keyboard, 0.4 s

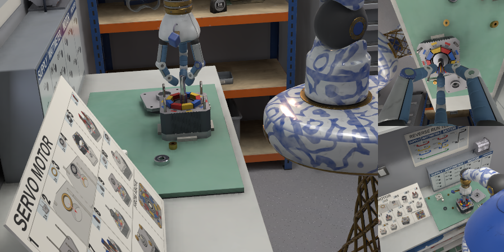R -38 445 1179, 0 100 1, -81 -1 58, 19, tips 0 -17 146, 15 9 146, -16 9 146. Base. Camera 583, -2 43 90, 100 5 0

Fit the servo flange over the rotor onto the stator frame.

> a8 r33 w21 z48 thumb 0 -18 0 index 15 9 0 middle -14 8 0
